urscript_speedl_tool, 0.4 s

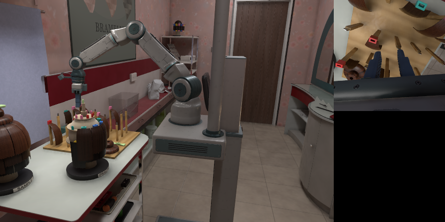R -478 337 1309, -6 100 -1, -19 0 98, 29. Base. Camera 1355, 0 27 96, 100 -2 0

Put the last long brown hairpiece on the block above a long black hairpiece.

speedl(in_tool([0.122, 0.105, 0.034, -0.05, 0.02, 0.69]), a=5)
rq_move(187)
set_base([0.000, 0.000, 0.000])
